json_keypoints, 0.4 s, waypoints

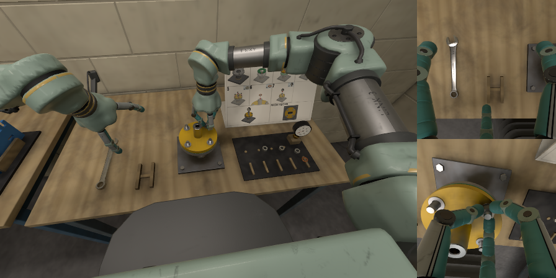R 516 -63 948, 0 0 -100, -37 -93 0, 13, tips 0 -13 146, 16 4 146, -9 10 145. L 478 216 1030, 48 0 -88, 43 -87 23, 142, tips 0 82 147, 71 -41 147, -71 -41 147. Base. Head -8 52. Camera 101 -9 1390, 61 -9 -79, -14 -99 0
{"right": {"points": [515.0, -63.0, 1068.2, 521.6, -48.0, 948.2, 509.5, -78.2, 948.2], "thumb": [0.0, -12.9, 146.0], "index": [16.2, 4.2, 145.6], "middle": [-8.5, 10.0, 145.4]}, "left": {"points": [420.9, 216.0, 1135.2, 513.0, 145.2, 1048.7, 443.1, 286.4, 1010.6], "thumb": [0.0, 81.8, 146.8], "index": [70.6, -41.0, 146.6], "middle": [-71.1, -40.9, 146.7]}, "base": [0.0, 0.0, 0.000], "head": [-0.142, 0.900]}

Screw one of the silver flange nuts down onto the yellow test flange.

{"right": {"points": [515.7, -63.6, 1067.8, 525.1, -44.8, 947.8, 505.4, -83.0, 947.9], "thumb": [0.0, 13.8, 128.2], "index": [-20.5, -6.2, 119.6], "middle": [16.8, -15.9, 120.3]}, "left": {"points": [421.0, 215.9, 1135.2, 513.0, 145.3, 1048.6, 443.2, 286.1, 1010.6], "thumb": [0.0, 81.6, 147.3], "index": [70.5, -40.9, 146.6], "middle": [-70.4, -41.2, 146.4]}}
